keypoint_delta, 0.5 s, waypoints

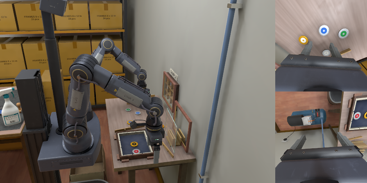R 74 673 801, 0 100 0, -18 0 98, 110. L 38 802 1488, 0 100 -1, -87 0 49, 60. Base. Camera 876, 1 43 90, 100 -1 0

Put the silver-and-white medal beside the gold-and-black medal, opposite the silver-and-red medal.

R500500500 L507524586504500506499500498
